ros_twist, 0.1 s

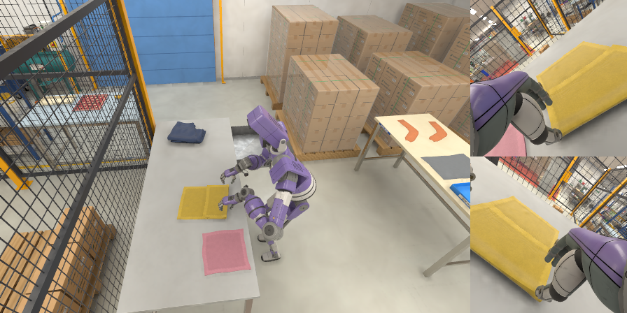R 379 -100 888, 16 0 -99, 99 -3 16, 46, tips 15 16 124, 21 77 126, 4 77 125, -12 78 121. L 407 123 888, 16 -2 -99, -98 15 -16, 46, tips 15 -16 125, 21 -77 125, 4 -77 125, -13 -78 121. Base. Camera 465 1112 2262, -8 -73 -68, -99 11 1

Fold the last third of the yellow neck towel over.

right_twist: {linear: {x: -0.045, y: -0.002, z: -0.021}, angular: {x: 0.00, y: -0.08, z: 0.02}}
right_gripper: {position: 0.046}
right_thumb: {thumb_x: 0.000, thumb_y: 0.000, thumb_z: 0.000}
right_index: {index_x: 0.000, index_y: 0.000, index_z: 0.000}
right_middle: {middle_x: 0.000, middle_y: 0.000, middle_z: 0.000}
right_ring: {ring_x: 0.000, ring_y: 0.000, ring_z: 0.000}
left_twist: {linear: {x: -0.043, y: 0.005, z: -0.017}, angular: {x: 0.00, y: 0.00, z: 0.00}}
left_gripper: {position: 0.046}
left_thumb: {thumb_x: 0.000, thumb_y: 0.000, thumb_z: 0.000}
left_index: {index_x: 0.000, index_y: 0.000, index_z: 0.000}
left_middle: {middle_x: 0.000, middle_y: 0.000, middle_z: 0.000}
left_ring: {ring_x: 0.000, ring_y: 0.000, ring_z: 0.000}
cmd_vel: {linear: {x: 0.000, y: 0.000}, angular: {z: 0.00}}
